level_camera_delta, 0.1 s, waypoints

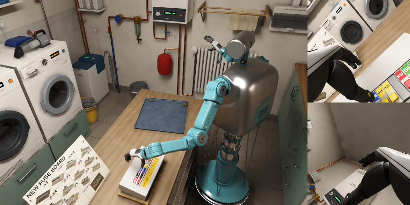R 427 720 1821, -52 22 82, -40 -91 -1, 96, tips 15 -12 123, 21 106 124, 4 106 125. L -137 1043 867, -16 98 6, 89 17 -41, 72, tips 14 -1 124, 21 -88 125, 4 -88 125. Base. Camera 2014, -2 58 81, 100 3 0

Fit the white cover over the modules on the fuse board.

R499500500499499500500t500500500i500500500m500500500 L500480500500500499496t501496500i500500500m500500500 B500500500
